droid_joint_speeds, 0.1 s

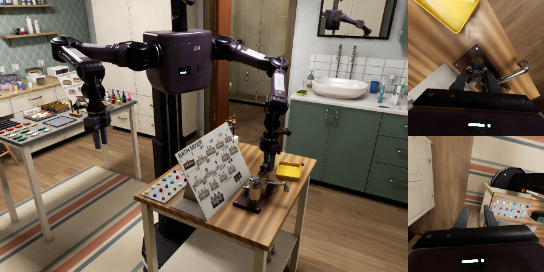R joints 78 125 -85 132 -81 2 58, 204 -469 310, 0 0 -100, -64 77 0, 36. L joints 71 37 -98 83 -68 -13 25, 485 184 129, 1 0 -100, 94 -34 1, 41. Torso joints 922. Base. Camera 1337 -781 814, -75 53 -40, 58 81 -1

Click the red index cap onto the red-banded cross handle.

[0.00, 0.00, 0.00, 0.00, 0.00, 0.00, 0.00, 0.68, 0.04, 0.03, 0.03, 0.06, -0.06, 0.01, 0.03, 0.62, 0.000, 0.000, 0.000, 0.00]
